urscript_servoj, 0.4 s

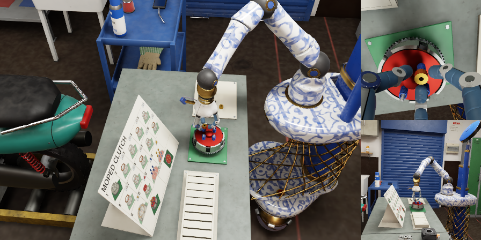R joints 26 41 50 104 -38 54 -173, 512 85 107, 0 0 -100, -83 -56 0, 27, tips 0 -22 147, 18 10 146, -18 11 147. Torso joints 507. Base. Camera 735 972 1212, -9 -64 -76, -99 15 -1
servoj([0.4547, 0.7123, 0.8686, 1.8096, -0.6653, 0.9383, -3.0249])
rq_move(207)
set_thumb([0.000, -0.022, 0.147])
set_index([0.018, 0.010, 0.146])
set_middle([-0.018, 0.011, 0.147])
set_torso([0.507])
set_base([0.000, 0.000, 0.0000])

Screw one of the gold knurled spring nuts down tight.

servoj([0.4539, 0.7110, 0.8649, 1.8126, -0.6626, 0.9337, -3.0164])
rq_move(212)
set_thumb([0.000, -0.019, 0.147])
set_index([0.017, 0.009, 0.147])
set_middle([-0.016, 0.009, 0.147])
